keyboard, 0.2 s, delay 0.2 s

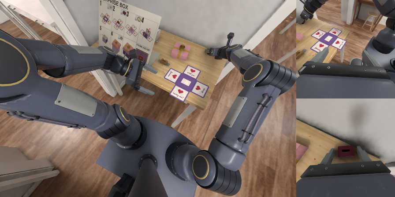R 450 572 635, -2 63 78, 100 0 2, 72. L 23 440 290, 84 53 -13, -15 0 -99, 110. Base. Camera 592, 0 91 42, 100 0 0

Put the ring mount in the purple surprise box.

R> x40
